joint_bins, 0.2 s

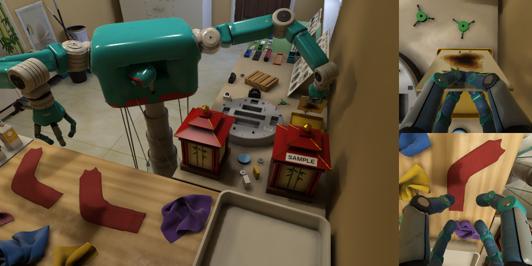R joints 83 74 -59 107 104 -102 -56, 431 -310 336, 1 0 -100, -32 95 -1, 42, tips 0 -28 123, 28 0 123, 0 27 123, -27 0 123. L joints 42 101 -67 82 -92 86 95, 261 719 167, -39 27 -88, -12 93 34, 2, tips 0 7 123, 7 0 122, 0 -9 123, -9 0 123. Torso joints 448. Base. Camera 1117 -31 872, -73 17 -66, 25 97 -2

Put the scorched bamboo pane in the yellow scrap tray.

128 128 128 128 128 128 128 84 128 128 128 128 128 128 128 128 128 128 128 128 123 122 126 128 125 119 131 0 128 128 128 128 128 128 128 128 128 128 128 128 128 128 128 128
